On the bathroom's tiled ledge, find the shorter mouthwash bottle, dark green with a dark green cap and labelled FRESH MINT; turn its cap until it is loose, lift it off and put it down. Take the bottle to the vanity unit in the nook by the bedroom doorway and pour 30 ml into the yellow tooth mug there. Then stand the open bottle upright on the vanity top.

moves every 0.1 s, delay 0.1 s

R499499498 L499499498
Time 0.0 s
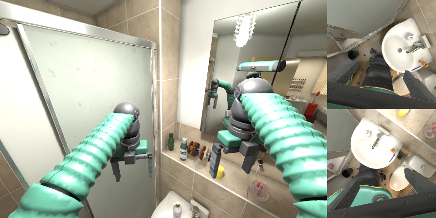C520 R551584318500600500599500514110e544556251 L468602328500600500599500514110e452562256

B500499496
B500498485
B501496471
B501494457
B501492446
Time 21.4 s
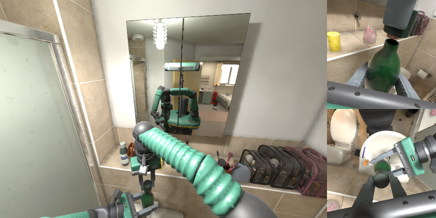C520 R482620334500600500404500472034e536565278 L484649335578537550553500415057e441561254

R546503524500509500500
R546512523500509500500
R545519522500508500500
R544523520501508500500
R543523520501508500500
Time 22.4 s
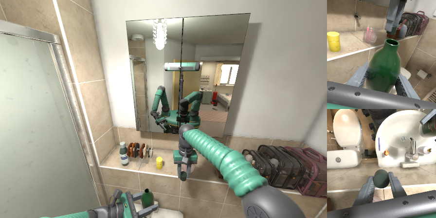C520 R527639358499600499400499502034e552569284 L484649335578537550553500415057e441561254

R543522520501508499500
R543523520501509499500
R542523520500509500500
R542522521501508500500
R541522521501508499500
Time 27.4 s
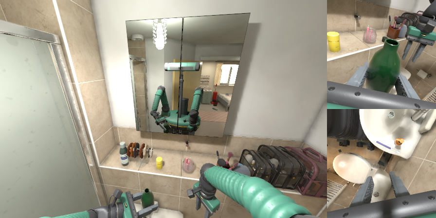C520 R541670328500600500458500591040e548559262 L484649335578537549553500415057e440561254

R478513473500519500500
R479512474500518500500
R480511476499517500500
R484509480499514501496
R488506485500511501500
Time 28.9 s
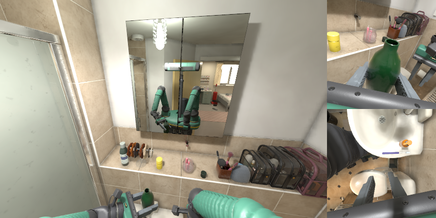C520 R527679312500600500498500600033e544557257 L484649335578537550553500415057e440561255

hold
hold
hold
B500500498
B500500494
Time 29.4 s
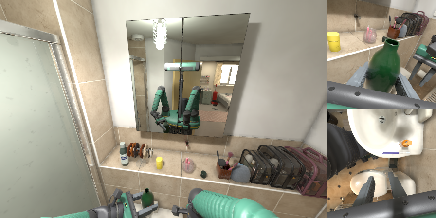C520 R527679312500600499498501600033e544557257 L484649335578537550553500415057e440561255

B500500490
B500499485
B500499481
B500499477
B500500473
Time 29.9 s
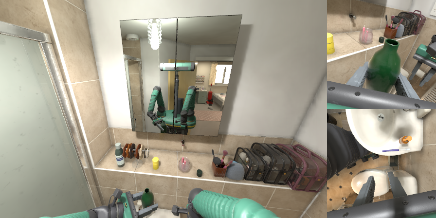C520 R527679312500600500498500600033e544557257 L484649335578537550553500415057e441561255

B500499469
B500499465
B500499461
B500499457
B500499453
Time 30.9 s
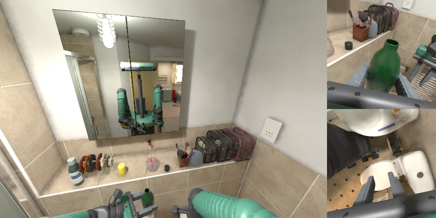C520 R527679312500600500498500600033e544557257 L484649335578537549553500415057e441561255

B500498434
B500499431
B500498429
B499498426
B499498424
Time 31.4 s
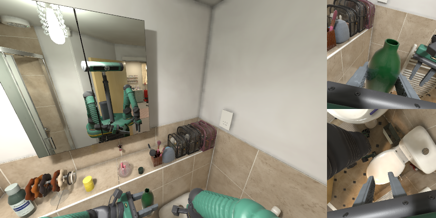C520 R527679312500600500498500600033e544557257 L484649335578537549553500415057e440561254

B500498422
B500498421
B500498419
B500497417
B500497416
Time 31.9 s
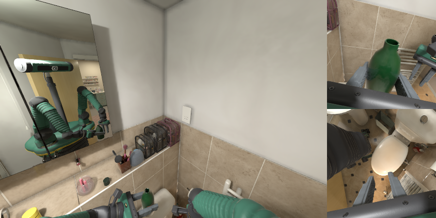C520 R527679312500600499498501600033e544557257 L484649335578537549553500415057e440561254

B500498416
B500498415
B500498414
B500498414
B500497414
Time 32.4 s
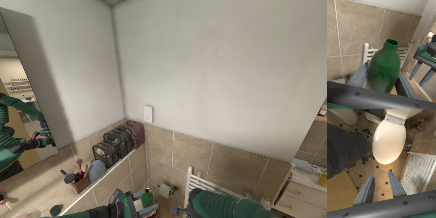C520 R527679312500600499498501600033e544557257 L484649335578538549553500415057e440561254

B500497414
B499498414
B499498414
B500497415
B500498417
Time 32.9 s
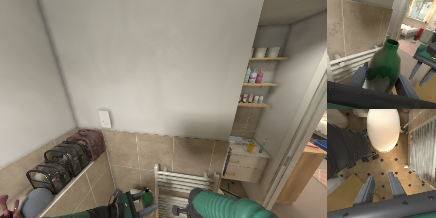C520 R527679312500600499498501600033e545557255 L484649335578538549553500415057e442561256

B500498418
B500498419
B500498420
B500498422
B500498424
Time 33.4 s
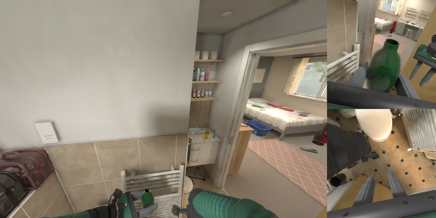C520 R527679312500600499498501600033e544557257 L484649335578538549553500415057e440561254

B500498427
B500498429
B500498431
B500498434
B500498437
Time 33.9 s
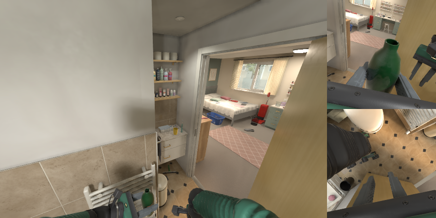C520 R527679312500600500498500600033e545557256 L484649335578538549553500415057e441561256

B500498440
B500498443
B500498446
B500499450
B500499454
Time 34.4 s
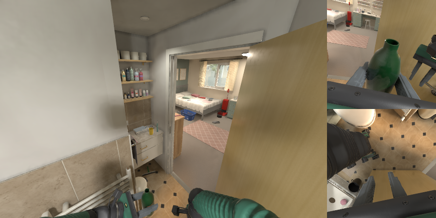C520 R527679312500600500498500600033e544557257 L484649335578538550553500415057e440561254

B500499457
B500499461
B500499465
B500499469
B500499473
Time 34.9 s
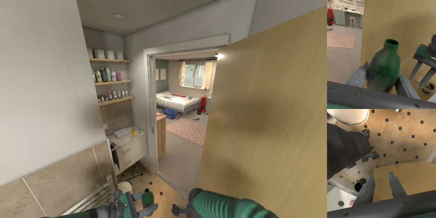C520 R527679312500600500498500600033e544557257 L484649335578537550553500415057e440561255

B500499477
B500499481
B500500485
B500500490
B500500494
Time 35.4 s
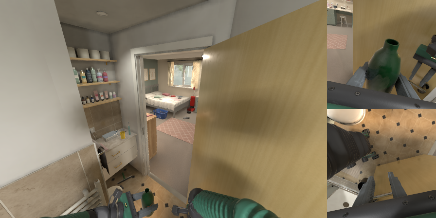C520 R527679312500600499498501600033e543557257 L484649335578538550553501415057e440561255

hold
hold
hold
B502500500
B507499500
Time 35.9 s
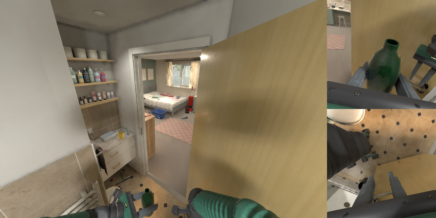C520 R527679312500600500498500600033e544557257 L484649335578537550553500415057e440561255

B513499501
B519498502
B526498502
B532497502
B537497502
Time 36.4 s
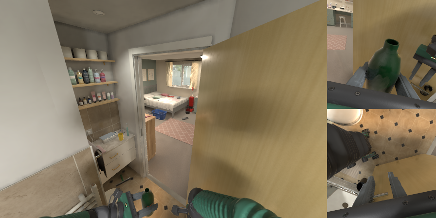C520 R527679313500600500498500600033e544557258 L484649336578537550553501415057e440561256

B542496503
B548496504
B553495504
B556495504
B560495504
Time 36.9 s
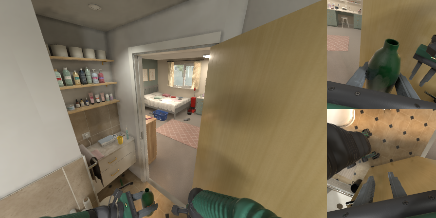C520 R527679313500600500498500600033e544557261 L484649336578537550553501415057e440561259

B564494504
B566494505
B568494505
B570494505
B572494505
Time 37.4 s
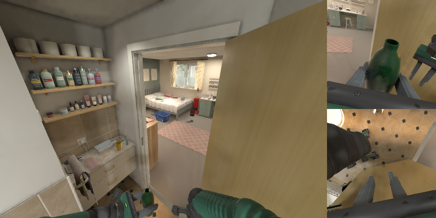C520 R527679312500600500498500600033e544557257 L484649335578537550553500415057e440561255

B572494505
B572493505
B572493505
B571494505
B569494505
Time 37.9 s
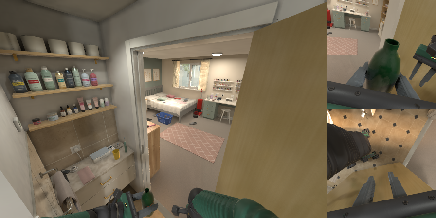C520 R527679312500600499498501600033e544557257 L484649335578537550553500415057e441561254

B566494505
B564494504
B561495504
B557495504
B553495504
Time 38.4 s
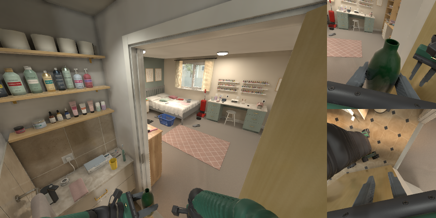C520 R527679312500600499498501600033e544557256 L484649335578537549553500415057e440561254

B548496504
B543496503
B538496502
B533497502
B527498502
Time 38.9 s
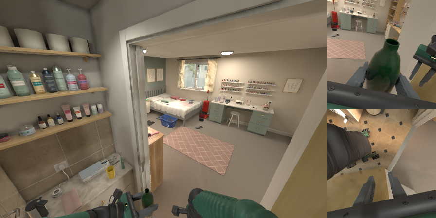C520 R527679312500600499498501600033e544557256 L484649335578537549553500415057e441561253

B521498502
B514499501
B508499500
hold
hold
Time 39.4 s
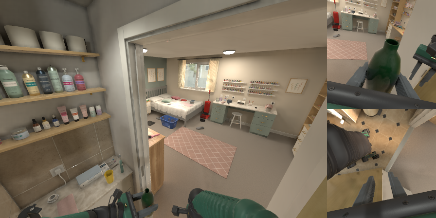C520 R527679311500600499498501600033e544557255 L484649335578538549553500415057e440561253

hold
hold
hold
hold
B504499505
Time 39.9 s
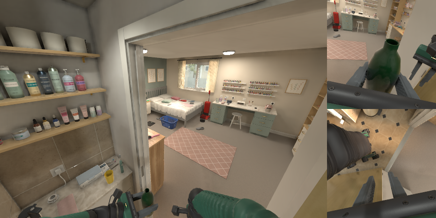C520 R527679312500600499498501600033e544557257 L484649335578537550553500415057e440561254

B513496514
B524494526
B534492538
B543489547
B550487556
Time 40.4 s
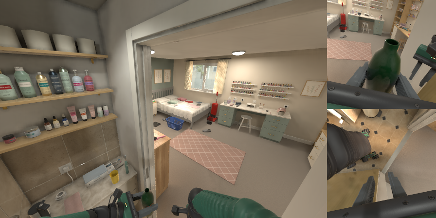C520 R527679313500600500498500600033e544558263 L484649336578537550553501415057e440561258

B557487563
B561487568
B564486570
B564486571
B563486570
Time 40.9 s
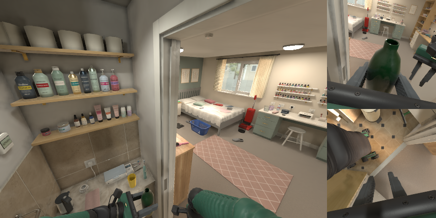C520 R527679312500600499498501600033e542557262 L484649336578538550553501415057e439561257

B559487566
B554488560
B547489552
B539490543
B529493533
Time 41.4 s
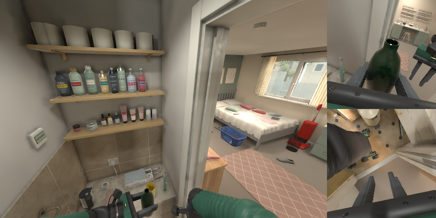C520 R527679311500600499498501600033e543557258 L484649334578538549553500415057e439561254

B519495521
B508498509
hold
hold
hold
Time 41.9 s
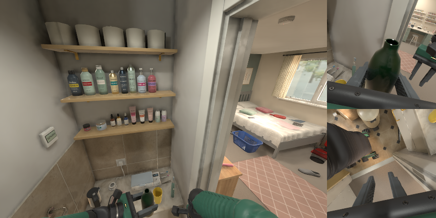C520 R527679311500600499498501600033e543557256 L484649335578537549553500415057e440561254

hold
hold
hold
hold
hold
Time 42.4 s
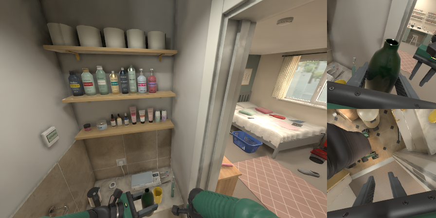C520 R527679312500600499498501600033e544557256 L484649335578537549553500415057e440561254

R494500507503502500500 L496504505501497502500
R487502518505504500500 L492512515502495504500
R481504529507506499500 L487520525504492506500
R477506537509508499500 L483524532505490507500
R473506541511509499500 L480527535505488508500
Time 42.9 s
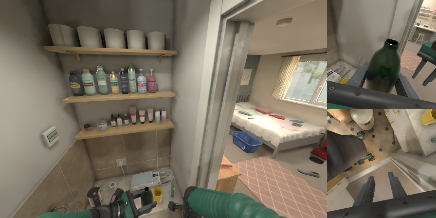C520 R521680321501600507505493600033e543560265 L480655343572540557560507420057e439564262

R471506542512509499500 L479528535505487509500
R471505543513509499500 L479528534506487510500
R472505543513510499500 L479528534506487510500
R473506544513510499500 L479528535505487509500
R476507545513510499500 L479528536505486509500
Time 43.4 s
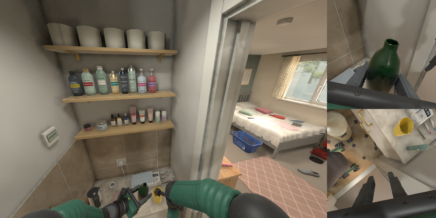C520 R507685344506596526521473594033e533567279 L470671362551543575573525436057e441574276

R483510547513509499500 L481529535506486510500
R490512548513509499500 L482530534506486510500
R494514549514510500500 L485531532506486510500
R496514549514510500500 L489533530506487510500
R497514549513509499500 L492535529506486510500
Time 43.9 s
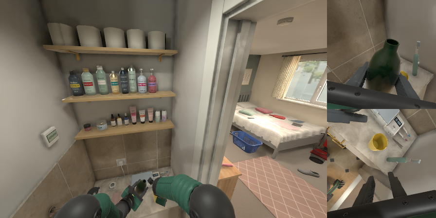C520 R500692369514589544537454581033e518579290 L461688381525541588580543457057e450590291

R498514549513509499500 L493536528506486510500
R498514549513510499500 L493536528506486510500
R498513548513510499500 L494535527506486510500
R498512544512509499500 L494532525506487509500
R498511539511507499500 L495528521505489508500
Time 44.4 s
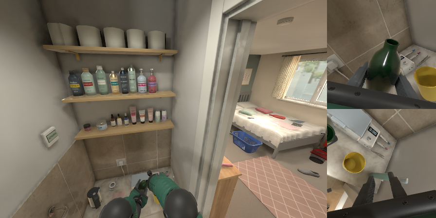C520 R498701394525578558548438562033e505601299 L457708396497534594578560481057e464616300

R498508530509505499500 L496521515504491506500
R499504521507504499500 L498514510503493504500
R500501510 L500506504
L500500500
R501497499501500500500 L500497498500500501500
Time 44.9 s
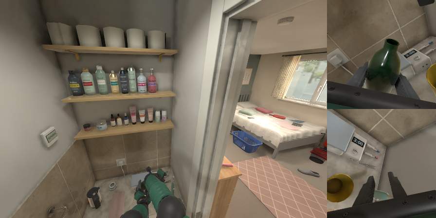C520 R497705407531571563552432551033e502613302 L455717403483528595575566494057e468629300

hold
hold
hold
L500498500e491500502
Le484502505
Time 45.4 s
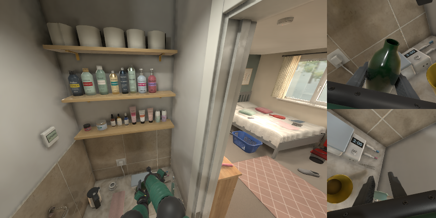C520 R497704407531571564552431551033e502613302 L455717403483528594574567494057e469629301

R500498498 L501498499501500501500
L503500499501500505500e498508501
L505503499501500509500
L508506499501500512500
L510508499502500515500
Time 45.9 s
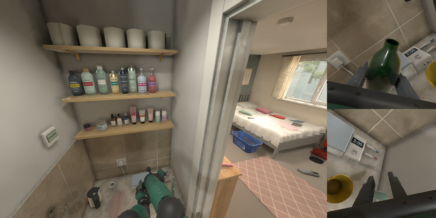C520 R497704407531571564552431551033e502613302 L456718403481526595569572494057e466631302

L510509498502500516500e508528497
L510508498502500517500e500528498
L509505499502500517500e498527498
L507501499501500516500e499521498
L505496498501500515500e499514498
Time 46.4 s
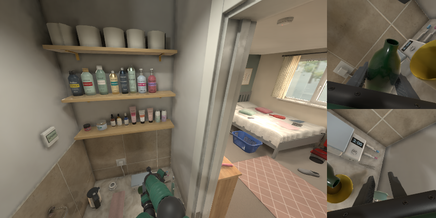C520 R497704407531571564552431551033e502613302 L461724403474516595543590497057e469646300

L503492498501500513500
L502492498501501510500
L501494499501501506500e498505500
hold
hold
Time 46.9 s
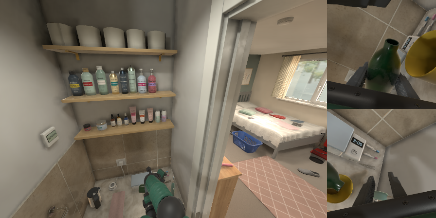C520 R497704407531571564552431551033e502613302 L462722403472510596526597498057e469648299

hold
hold
hold
L500497498
hold
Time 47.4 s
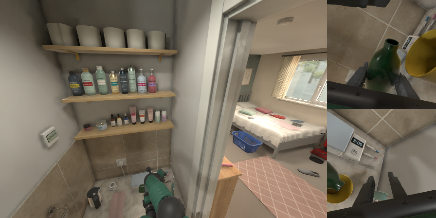C520 R497705407531571564552431551033e502613302 L462722403472510596526597498057e469648299

hold
hold
L500495498501499505500
L500494498501499509500e499508499
hold
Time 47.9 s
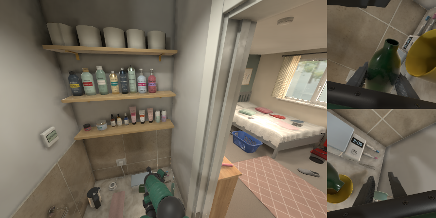C520 R497705407531571564552431551033e502613302 L462721403472509596524597498057e470648299

L499497499
hold
hold
hold
L500496498501500505500
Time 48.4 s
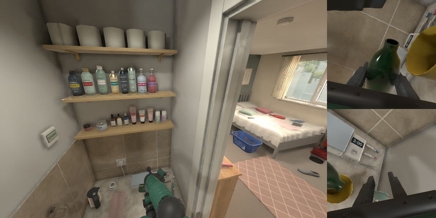C520 R497704407531571564552431551033e502613302 L462721403471507595519598499057e469649299

L500495499501500509500
hold
hold
L500497498
hold
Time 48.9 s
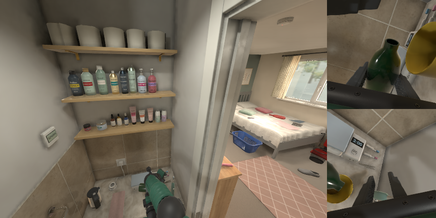C520 R497704407531571564552431551033e502613302 L462720403470504595511599499057e470651298

hold
L500497499500500503500
L500496499501500505500e496505499
L500496498501500504500
hold
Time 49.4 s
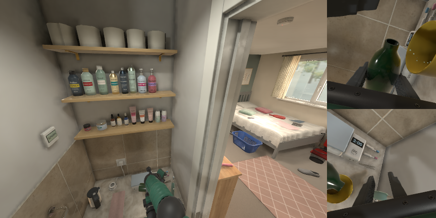C520 R497704407531571564552431551033e502613302 L462719403470502595507600500057e469651298

hold
hold
hold
L500498499500500499500
hold
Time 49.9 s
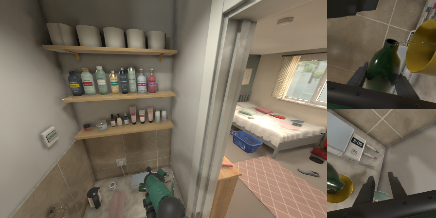C520 R497704407531571564552431551033e502613302 L462719403470502595506600500057e469651298

hold
hold
L500497498500500501500
L500497498500500502500
L501497499
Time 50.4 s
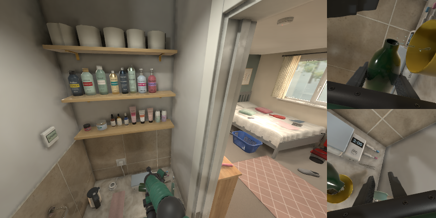C520 R497704407531571564552431551033e502613302 L462719403470502595506600500057e469651298

hold
hold
hold
L500497498500500501500
L500497498500500502500
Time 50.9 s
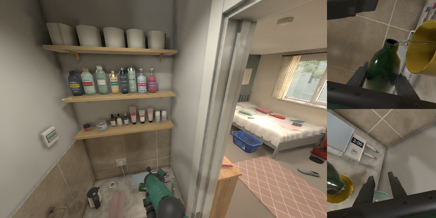C520 R497704407531571564552431551033e502613302 L462719403470502595505600500057e469651298

hold
hold
hold
L500497499500500501500
L500497499501500502500
